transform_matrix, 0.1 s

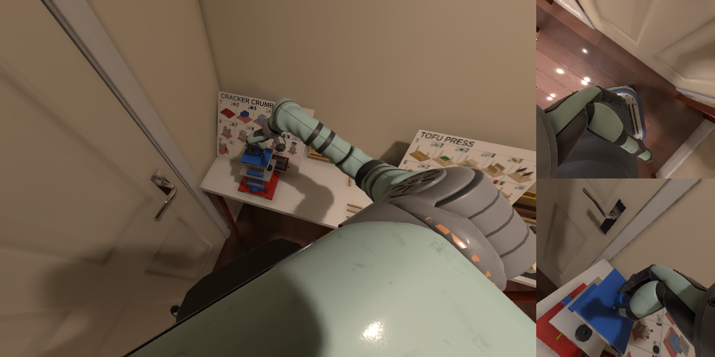R 448 -202 1063, 0 -2 -100, 68 73 -1, 14, tips 13 26 104, 18 52 105, 3 53 105. L 161 205 618, 53 -68 -51, 27 -43 86, 81, tips 13 10 103, 18 -89 104, 3 -90 105. Base. Head -29 57. Camera 53 -34 1563, 47 -26 -84, -48 -88 0
right matrix: -0.732 0.681 0.005 0.448 0.681 0.732 -0.020 -0.202 -0.017 -0.011 -1.000 1.063; gripper: 0.014; thumb: 0.013 0.026 0.104; index: 0.018 0.052 0.105; middle: 0.003 0.053 0.105
left matrix: 0.803 0.268 0.533 0.161 0.594 -0.434 -0.677 0.205 0.049 0.860 -0.507 0.618; gripper: 0.081; thumb: 0.013 0.010 0.103; index: 0.018 -0.089 0.104; middle: 0.003 -0.090 0.105
base: 0.000 0.000 0.000
head: -0.499 0.999

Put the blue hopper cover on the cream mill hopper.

right matrix: -0.732 0.681 0.004 0.447 0.681 0.732 -0.019 -0.203 -0.016 -0.011 -1.000 1.063; gripper: 0.000; thumb: 0.013 0.037 0.101; index: 0.018 0.046 0.103; middle: 0.003 0.046 0.103
left matrix: 0.803 0.268 0.533 0.161 0.594 -0.433 -0.677 0.205 0.049 0.860 -0.507 0.618
